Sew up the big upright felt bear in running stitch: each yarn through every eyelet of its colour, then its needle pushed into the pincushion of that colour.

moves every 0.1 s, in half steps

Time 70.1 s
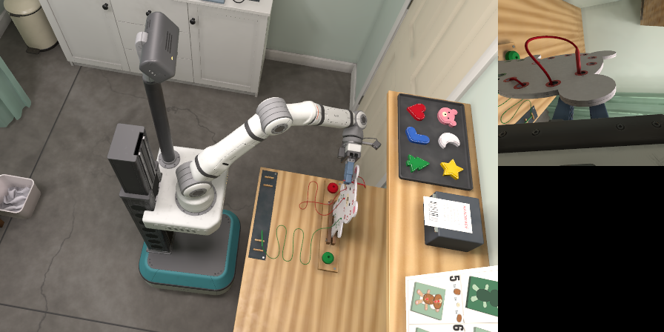C564 R610826396486527405493404474018e539769425

R498500499498500499497
hold
R500500500500500500497
hold
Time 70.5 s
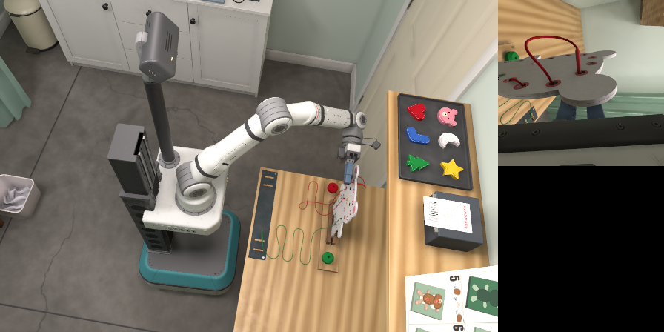C564 R610826396486526405492404475012e539769425

R500500500500500500497
hold
R500498500500500500497
hold
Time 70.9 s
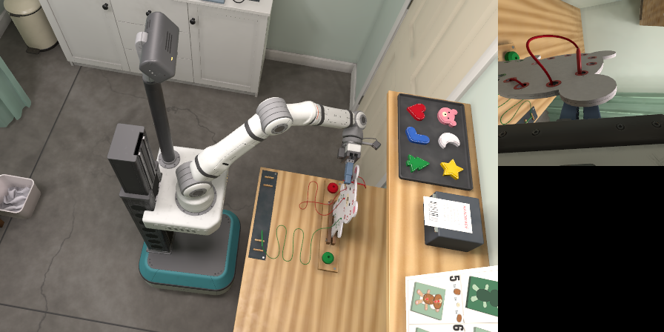C564 R610825396486526405492404475005e539769425

R499500502
R497500501
R490500501
R480498501501502503508
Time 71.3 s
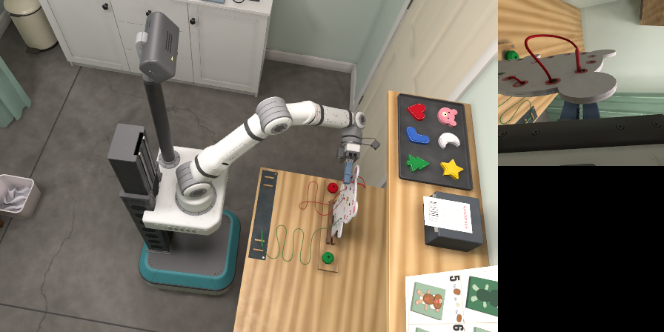C564 R609826396486526405492404475005e539769425

R468496501501504506500
R460496499502504508500
R453496502500502507500
R453496509
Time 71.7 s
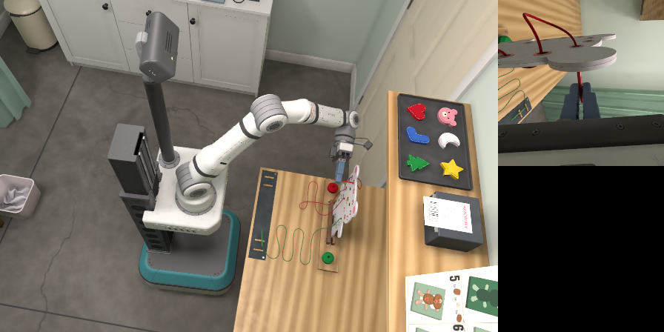C564 R600825396483526405497403475005e534765424

R468492519493498500500
R487488523487496501500
R509490518487496501500
R522494510492498502500
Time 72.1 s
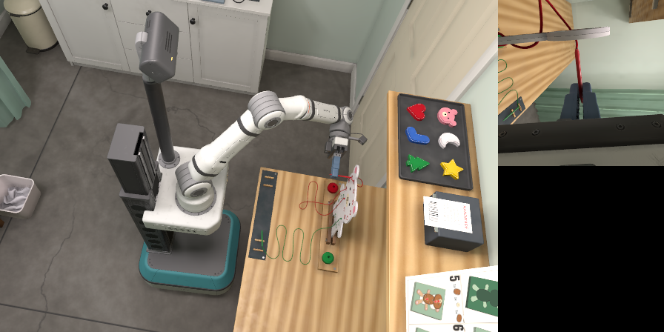C564 R599823400485519403497402482005e532765427

R531498501
R534498496
R535500494
R537500496
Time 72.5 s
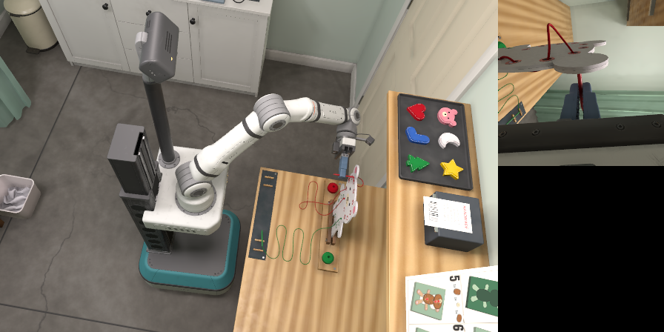C564 R606823400485518403498402482006e537768427

R534500496
R534498496
R529500496
R524500497
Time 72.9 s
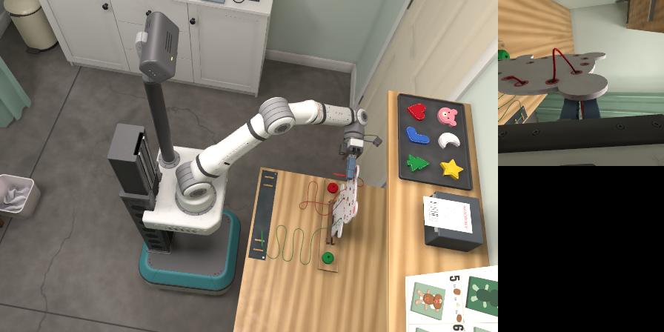C564 R612823399485518403498402482006e541772427

hold
hold
R503500499
hold
R500500500500498500490
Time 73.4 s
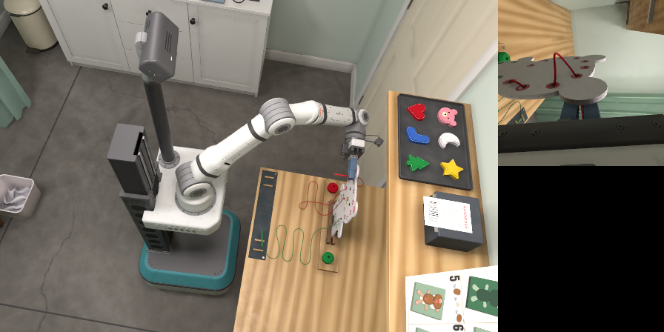C564 R613823399485518403498402482005e542773427

R492500502
R480498501501500498500
R462492496504502493500
R450484486509504489500
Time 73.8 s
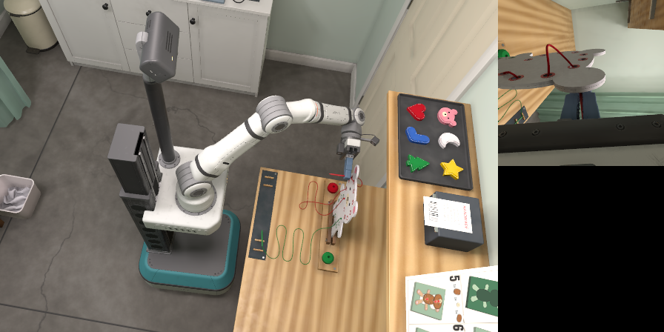C564 R608822399486520403495402481005e539770427

R451474470518506481500
R461466455524508475500
R464460445527510470500
R464458442527510470500
